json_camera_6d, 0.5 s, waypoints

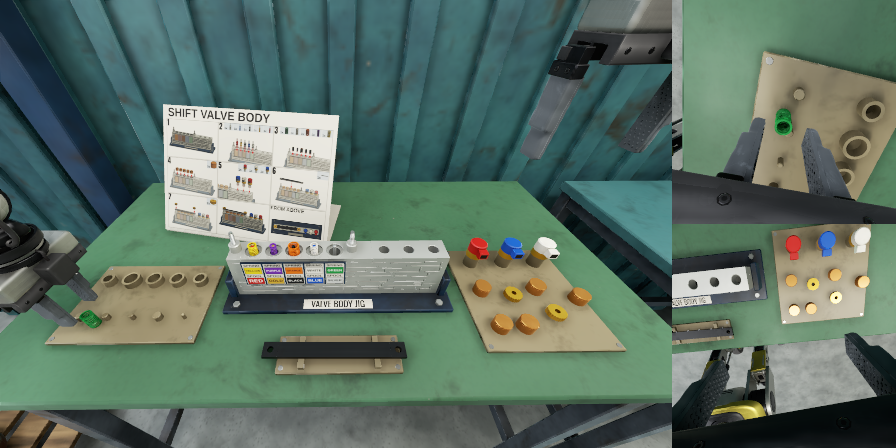R 263 -86 272, 0 77 64, 99 -9 11, 110. L -428 137 429, 0 77 64, 0 -64 77, 36. Base. Head -8 40. Camera 441, 0 -77 -64
{"right": {"position": [0.263, -0.086, 0.272], "rotation": [-0.137, -0.634, 0.761, 0.991, -0.087, 0.105], "gripper": 0.110}, "left": {"position": [-0.428, 0.137, 0.429], "rotation": [-1.000, 0.001, -0.004, -0.004, -0.643, 0.766], "gripper": 0.036}, "base": [0.000, 0.000, 0.000], "head": [-0.135, 0.696]}

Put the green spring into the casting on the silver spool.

{"right": {"position": [0.263, -0.086, 0.272], "rotation": [-0.137, -0.634, 0.761, 0.991, -0.087, 0.105], "gripper": 0.110}, "left": {"position": [-0.428, 0.154, 0.442], "rotation": [-1.000, 0.000, -0.001, -0.001, -0.642, 0.767], "gripper": 0.036}, "base": [0.000, 0.000, 0.000], "head": [-0.135, 0.696]}
